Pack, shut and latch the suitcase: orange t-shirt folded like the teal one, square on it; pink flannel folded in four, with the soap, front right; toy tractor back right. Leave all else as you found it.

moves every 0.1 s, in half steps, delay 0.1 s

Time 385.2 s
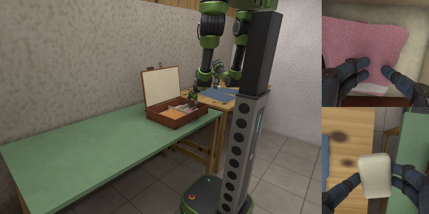C521 R638617708500600500446500416041t500471645i512529647m488530646e639580610 L573653657501600499430502572019t500519645i512482647m488482647e573568564

L490496510490504493500t500502500
L493496510492504491500t500502500i500498500m500498500
L490496510492504491500t500503500i500497500m500497500
L490496510490506490500
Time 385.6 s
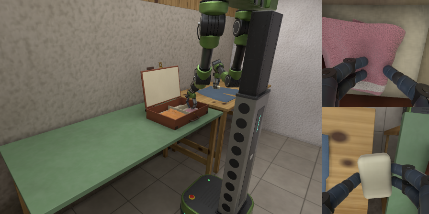C521 R638617708500600500446500416041t500471645i512529647m488530646e639580610 L571653659506600493432509573025t500521645i512480647m488480647e571565569

L490496510490506490500t500501500i500499500m500499500
L493498510489506488500t500503500i500497500m500497500
L494502505489504491500t500501500i500499500m500499500
L497504503490504493500t500504500i500496500m500496500
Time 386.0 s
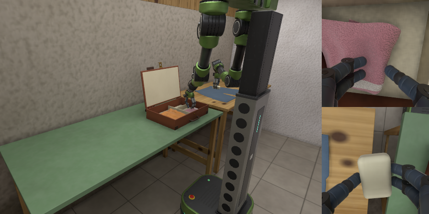C521 R638617708500600500446500416041t500471645i512529647m488530646e639580610 L570653661512598486436518574030t500524646i512477647m488477647e570561576

L499508499496502496500
L500510497
L499512496
L500512497
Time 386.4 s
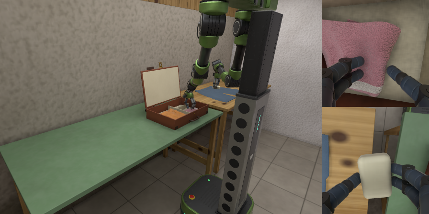C521 R638617708500600500446500416041t500471645i512529647m488530646e639580610 L570655661514598484437521575036t500527646i512474647m488474647e569558579

L500512497
L500512497
L502512496
L502510496
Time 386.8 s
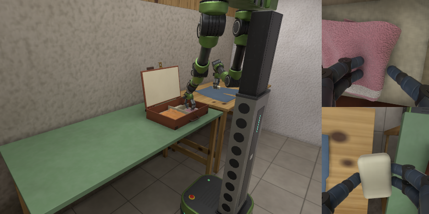C521 R638617708500600500446500416041t500471645i512529647m488530646e639580610 L570658661514598484437521575036t500527646i512474647m488474647e569555582

L502508496
L500506494
hold
hold
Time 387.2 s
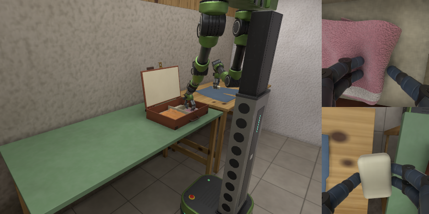C521 R638617708500600500446500416041t500471645i512529647m488530646e639580610 L570659661514598484437521575036t500527646i512475646m488474647e570553584

hold
Lt500499500i500501500m500501500
Lt500494498i500504499m500505498
Lt500497500i500503500m500504500
Lt500493498i500505499m500506499
Lt500486495i500512497m500512497
Lt500477490i500519493m500519493
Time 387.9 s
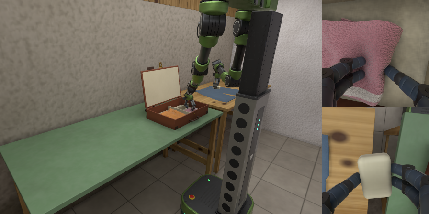C521 R638617708500600500446500416041t500471645i512529647m488530646e639580610 L570659661514598484437521575026t500521644i512478646m488478646e570553584

L500498497501500501500t500480491i500518494m500518493
L500496497503500503500t500487495m500513496
L502496496505500506500t500491497i500509497m500510497
L500494494505500506500t500488496i500511497m500512497
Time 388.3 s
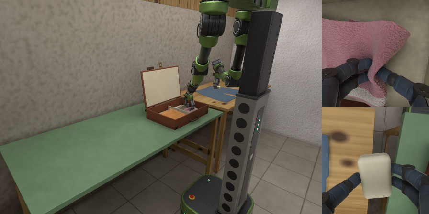C521 R638617708500600500446500416041t500471645i512529647m488530646e639580610 L570659661513598485437520575006t500510640i512487643m488487644e570555583

L500496494507500507500t500486494i500513496m500514495
L502496496508500506500t500483491i500516494m500516493
L500496494510500507500t500481490i500517493m500517492
L502496496511500509500t500480489i500518492m500518492
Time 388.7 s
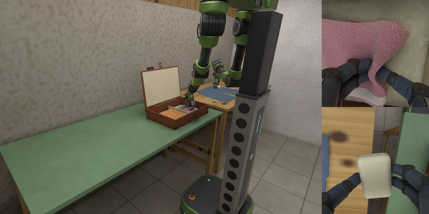C521 R638617708500600500446500416041t500471645i512529647m488530646e639580610 L570659661509599489436514575005t500510641i512488644m488488644e571560577

L500496494512500510500t500479489i500518492m500519492
L502496496512500510500
L502496496512500510500t500478488i500519492m500519491
L502496496511500509500
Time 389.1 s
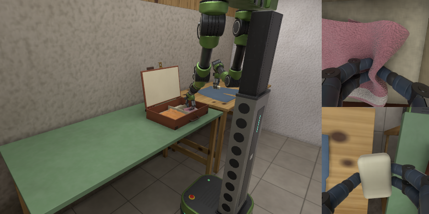C521 R638617708500600500446500416041t500471645i512529647m488530646e639580610 L570658661503600496435505576004t500510642i512489644m488489644e572564572

Lm500519491
Li500519491
L500498497
Lt500477487
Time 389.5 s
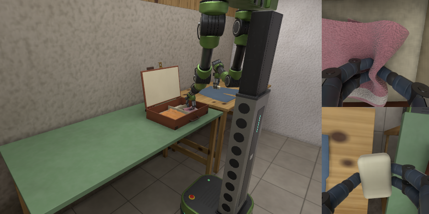C521 R638617708500600500446500416041t500471645i512529647m488530646e639580610 L570658661500600500435500576004t500510642i512489644m488489644e572565570

Lm500519491
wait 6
L500494497
Ri500490497 L500490497
L500480497
L499470496501498501500
L497460497
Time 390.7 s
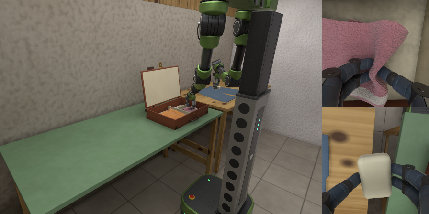C521 R638617708500600500446500416041t500471645i512529646m488530646e639580610 L570656661500600500435500576004t500510642i512489644m488489644e572566568

L499456499
L499452501
L499452499500498500500
L499450499
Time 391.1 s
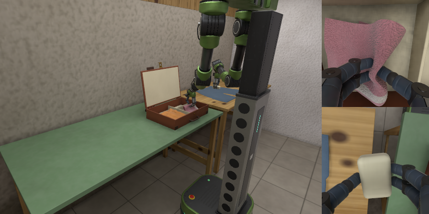C521 R638617708500600500446500416041t500471645i512529646m488530646e639580610 L570648661500600500434500576004t500510642i512489644m488490644e572568565

L497450500500496500500
L496448501
L494448500500496500500
L493448501500496500500
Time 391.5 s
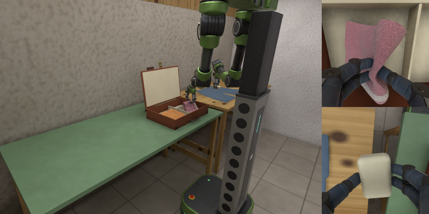C521 R638617708500600500446500416041t500471645i512529646m488530646e639580610 L570640662500600500433500574004t500510642i512489644m488490644e571569563

L493450501500496500500
L493450504500496500500
L491452505500496500500
L490454507500496500500
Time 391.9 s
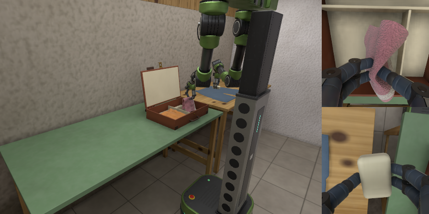C521 R638617708500600500446500416041t500471645i512529646m488530646e639580610 L568631662500600500431500573003t500510642i512489644m488490644e571569564

L488458508500496500500
L485460511500496500500
L483460513500496500500
L475462517501496501500
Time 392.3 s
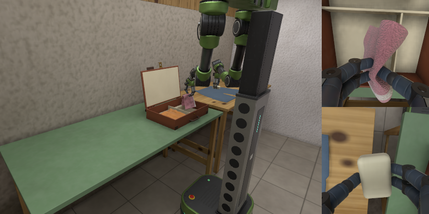C521 R638617708500600500446500416041t500471645i512529646m488530646e639580610 L566624664500600500430500571003t500510642i512490644m488490644e570568566

L471464522501494501500
L468468524
L466472528500496500500
L465482527500496500500
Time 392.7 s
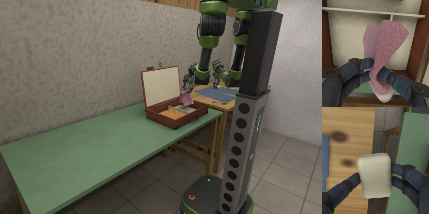C521 R638617708500600500446500416041t500471645i512529646m488530646e639580610 L561618669500600500428499569003t500510642i512490644m488490644e569565570

L466488528
L466496526
L466498526
L465502527
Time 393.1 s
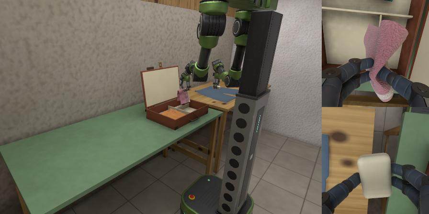C521 R638617708500600500446500416041t500471645i512529646m488530646e639580610 L555617674500600500427500568003t500510642i512490644m488490644e567561576

L466502528
L468506527
L471508522
L478508518
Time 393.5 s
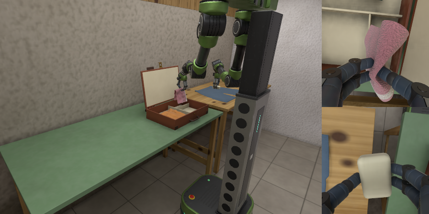C521 R638617708500600500446500416041t500471645i512529646m488530646e639580610 L549618679500600500427500568003t500510642i512490644m488490644e564556581

L484506509
hold
hold
hold
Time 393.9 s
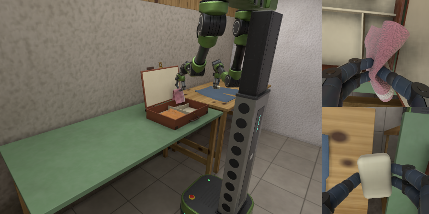C521 R638617708500600500446500416041t500471645i512529646m488530646e639580610 L547619682500600500427500568003t500510642i512490644m488490644e563555583

hold
hold
hold
L500496497
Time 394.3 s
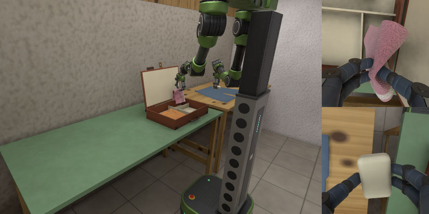C521 R638617708500600500446500416041t500471645i512529646m488530646e639580610 L547619681500600500427500568003t500510642i512490644m488490644e563555583

hold
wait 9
L500502497
L500506497
L502514496
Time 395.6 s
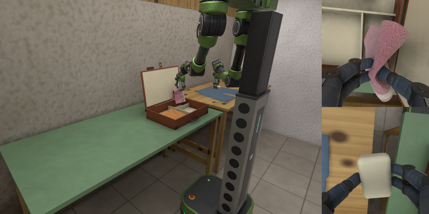C521 R638617708500600500446500416041t500471645i512529646m488530646e639580610 L547619682500600500427500568003t500510642i512490644m488490644e563555583

L502522496
L502530496500498500500
L500532497
L502532496
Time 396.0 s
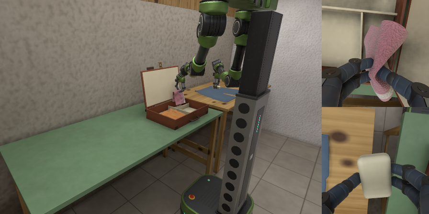C521 R638617708500600500446500416041t500471645i512529646m488530646e639580610 L547624681500600500426500568003t500510642i512490644m488490644e563554584

L503530494501500499500
L509530489
L513528482
L521526478
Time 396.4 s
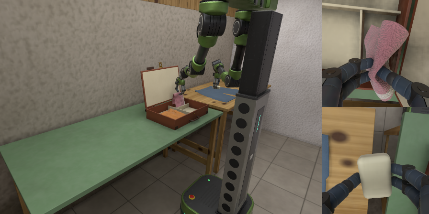C521 R638617708500600500446500416041t500471645i512529646m488530646e639580610 L548630681500600500426500567003t500510642i512490644m488490644e564554584

L522522477
L524520475501500501500
L525520474503500503500
L525518474504500504500
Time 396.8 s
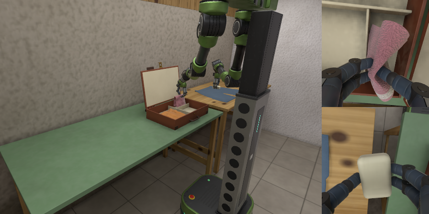C521 R638617708500600500446500416041t500471645i512529646m488530646e639580610 L552634677500600501426499567003t500510642i512490644m488490644e566557580

L525518471504500504500
L527516473504500504500
L527516473504500504500
L525514474504500504500
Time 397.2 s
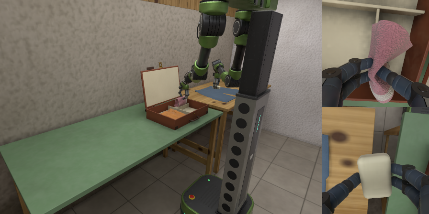C521 R638617708500600500446500416041t500471645i512529646m488530646e639580610 L556637673497600503426496568003t500510642i512490644m488490644e568562575

L525514474504500504500
L527516473504500504500
L527516473504498504500m500519491
L527518473504498504500
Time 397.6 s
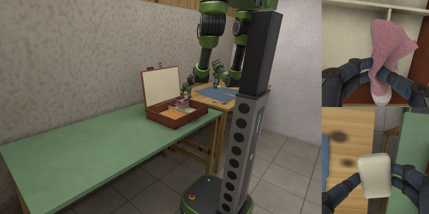C521 R638617708500600500446500416041t500471645i512529646m488530646e639580610 L560640669495600505427492567003t500510642i512490644m488490644e570565570

L525516474504500504500
L525516474504500504500
L525516474504500504500
L525514477
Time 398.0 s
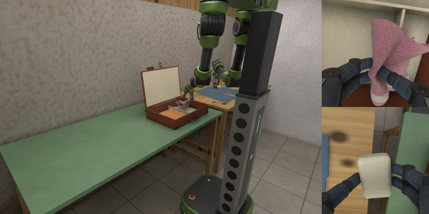C521 R638617708500600500446500416041t500471645i512529646m488530646e639580610 L565643665492599507427489567003t500510642i512490644m488490644e572568566

L521512478503500503500
L516508482
L510506488503500503500m500519491
hold
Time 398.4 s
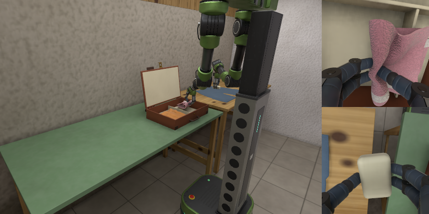C521 R638617708500600500446500416041t500471645i512529646m488530646e639580610 L568646662490599509427487567003t500510642i512490644m488490644e573569563

L502500496
hold
hold
hold
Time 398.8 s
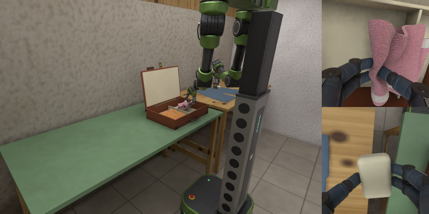C521 R638617708500600500446500416041t500471645i512529646m488530646e639580610 L569646662490599509427486567003t500510642i512490644m488490644e574569562

hold
hold
hold
hold
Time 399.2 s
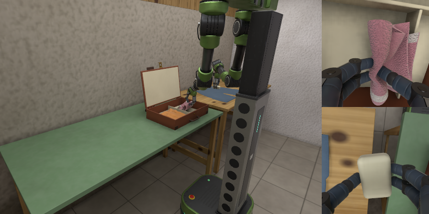C521 R638617708500600500446500416041t500471645i512529646m488530646e639580610 L569646662490599509427486567003t500510642i512490644m488490644e574569562

hold
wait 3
L503498494
L505498493
L507500490500500497500
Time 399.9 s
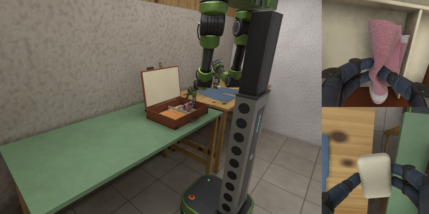C521 R638617708500600500446500416041t500471645i512529646m488530646e639580610 L569646661490599509427486567003t500510642i512490644m488490644e574570562

L509500489
L509500486
L509500486499500499500
L509502486
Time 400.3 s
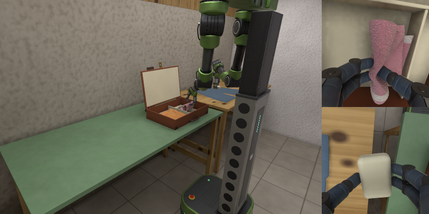C521 R638617708500600500446500416041t500471645i512529646m488530646e639580610 L570646660491599509427487567003t500510642i512490644m488490644e574570561

L509502489499502499500
L509502489499502499500
L508502488499500499500
L509502486499500499500
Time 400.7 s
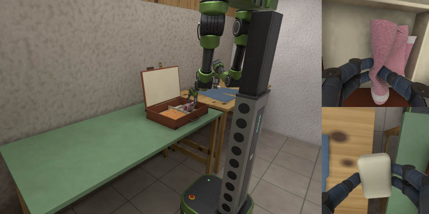C521 R638617708500600500446500416041t500471645i512529646m488530646e639580610 L572647658492599508427489567003t500510642i512490644m488490644e574571560

L510504488497500497500
L509504489
L509504489
L509504489499500499500
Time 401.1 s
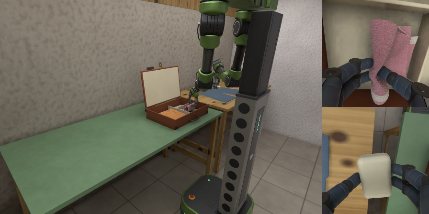C521 R638617708500600500446500416041t500471645i512529646m488530646e639580610 L574648656493600506427491568003t500510642i512490644m488490644e574571559

L509506489497500497500
L509506489
L507508490499500496500
L507508490
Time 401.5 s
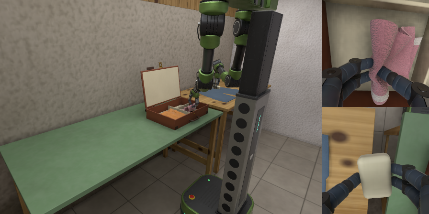C521 R638617708500600500446500416041t500471645i512529646m488530646e639580610 L575649655495600505427493568003t500510642i512490644m488490644e574571558

L506508489497500497500
Ri500491498m500489497 L506508489
L507508490497500497500
L507508490
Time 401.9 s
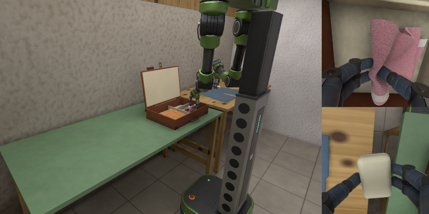C521 R638617708500600500446500416041t500471645i512529646m488529646e639580610 L576651654496600504427495568003t500510642i512490644m488490644e574571558

L506508492497500497500
L505510490497500497500
L506510492497500497500
L506510492497500497500
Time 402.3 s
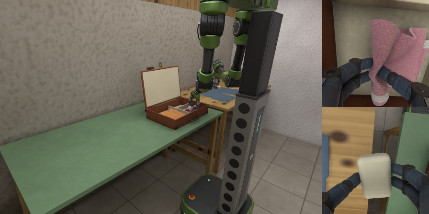C521 R638617708500600500446500416041t500471645i512529646m488529646e639580610 L577653652498600502427497568003t500510642i512490644m488490644e575571559

L506510492497500497500
L505510493497500497500
L503508494
L502506496500500497500m500520491
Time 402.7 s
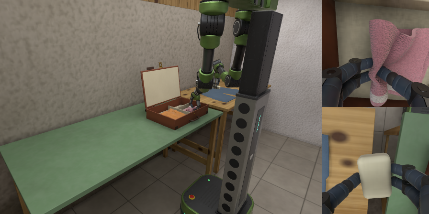C521 R638617708500600500446500416041t500471645i512529646m488529646e639580610 L578655652500600500427500568003t500510642i512490644m488490644e575571559

hold
Li500519491
hold
Lt500477487
L500498497
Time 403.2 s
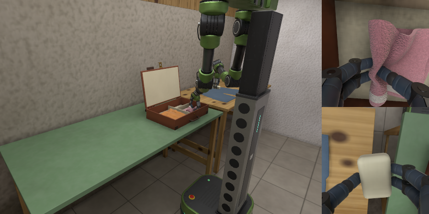C521 R638617708500600500446500416041t500471645i512529646m488529646e639580610 L578656652501600500427500568003t500510642i512490644m488490645e575571559

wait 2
L500500497
L500502497499498501500
L500502497t500480489i500517492m500517492
L500502497t500482491i500515494m500515493
Lt500484492i500513494m500514494
L502502496499500499500t500491497i500507497m500507497
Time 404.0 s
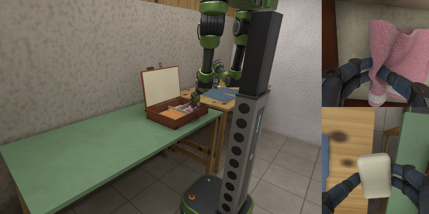C521 R638617708500600500446500416041t500471645i512529646m488529646e639580610 L578656652500600500426500567004t500510642i512489645m488490645e575570560

L502500496497500497500t500504502i500497501m500497501
L502498496495500494500t500508503i500493502m500493502
L503496494493500493500t500511503i500491502m500491501
L505492493492500491500t500510502i500492501m500492501
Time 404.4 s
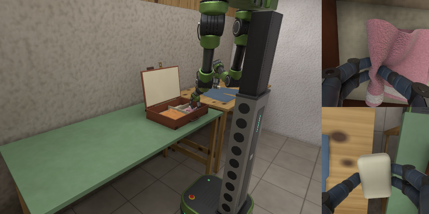C521 R638617708500600500446500416041t500471645i512529646m488529646e639580610 L579656651502600497426503568014t500515644i512485646m488485646e575570561

L506490492492500491500t500506501i500495500
L505486493492500491500t500502500i500498500m500498500
L505486493493500493500
L503486494495500494500t500499500
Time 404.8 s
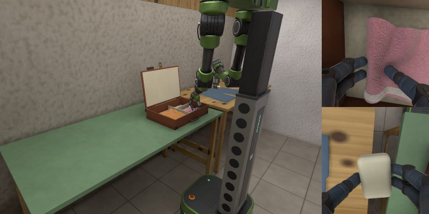C521 R638617708500600500446500416041t500471645i512529646m488529646e639580610 L580655650507599493427511567027t500523646i512479647m488479647e574570562

L505486493495500494500
L503486494497500494500t500501500
L503484494t500501500
L502484496499500499500
